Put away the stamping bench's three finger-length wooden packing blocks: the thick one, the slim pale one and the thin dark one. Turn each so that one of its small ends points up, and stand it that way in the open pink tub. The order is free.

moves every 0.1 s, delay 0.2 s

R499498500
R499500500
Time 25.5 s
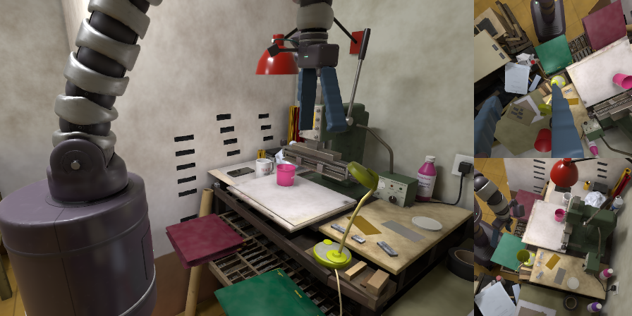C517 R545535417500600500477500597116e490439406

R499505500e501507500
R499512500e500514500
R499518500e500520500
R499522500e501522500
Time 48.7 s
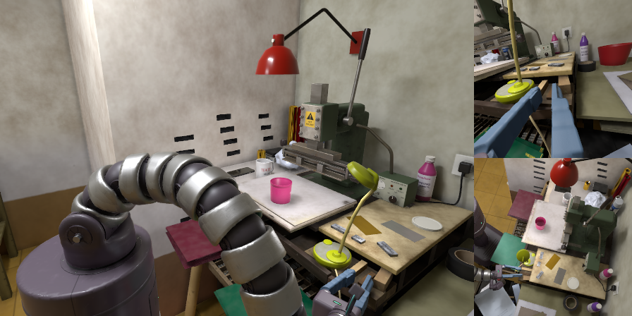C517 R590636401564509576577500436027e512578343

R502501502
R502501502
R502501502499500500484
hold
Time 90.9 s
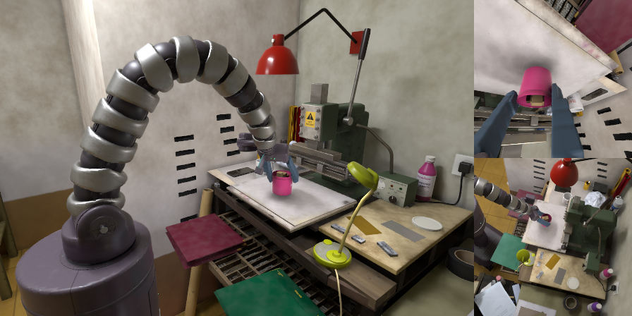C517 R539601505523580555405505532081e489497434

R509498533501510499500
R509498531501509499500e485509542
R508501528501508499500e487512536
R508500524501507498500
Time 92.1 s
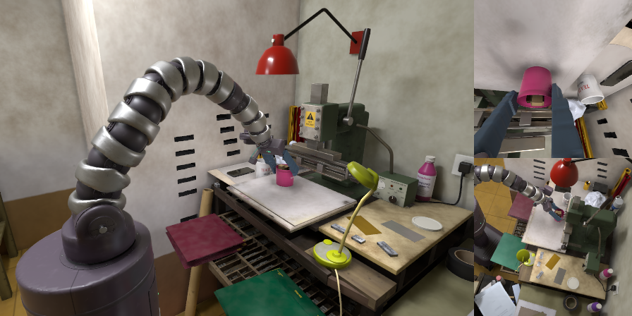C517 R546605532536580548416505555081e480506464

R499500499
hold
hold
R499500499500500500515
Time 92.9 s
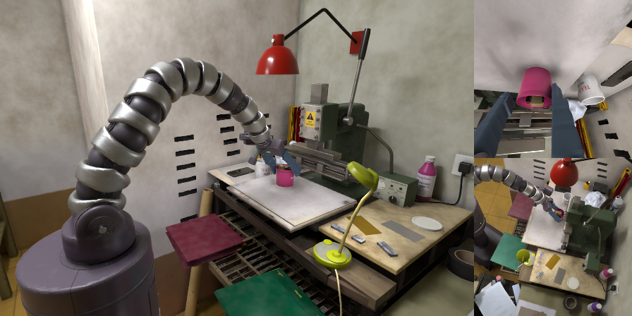C517 R546605533536580548416505555096e480506464

R498496497
R494491494
R490483489
R487476483
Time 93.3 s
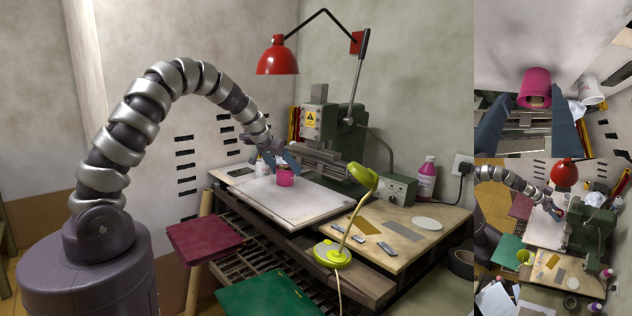C517 R545605532536580548416505555096e479505464

R485471477499500501500
R484468473498500503500
R484464471498500505500
R486468473497501506500
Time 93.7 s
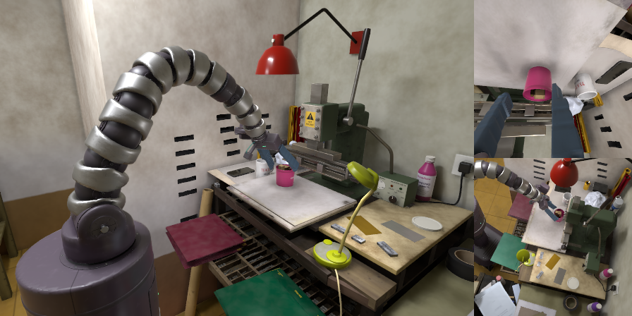C517 R539595524536580548416505554096e472494456

R490478480497501505500
R495488488498500503500
R498494494
hold
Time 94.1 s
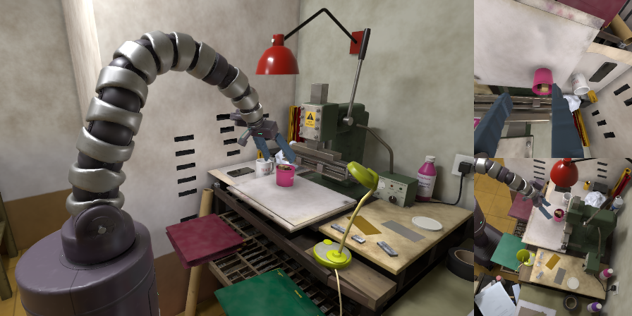C517 R534583515531583546417501555096e467487450

hold
hold
hold
hold
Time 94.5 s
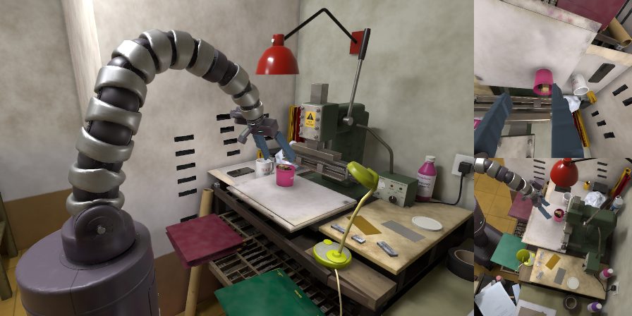C517 R534583515530584545416501555096e467486450

hold
hold
hold
hold
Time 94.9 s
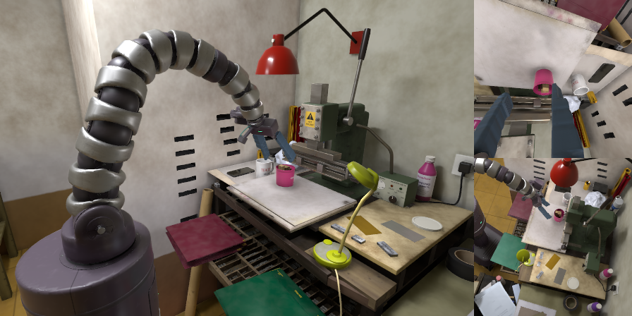C517 R534583515530584545416501555096e467486450

hold
hold
hold
hold
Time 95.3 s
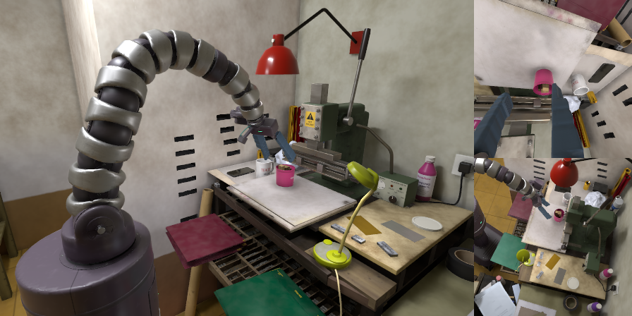C517 R534583515530584545416501555096e467486450

done
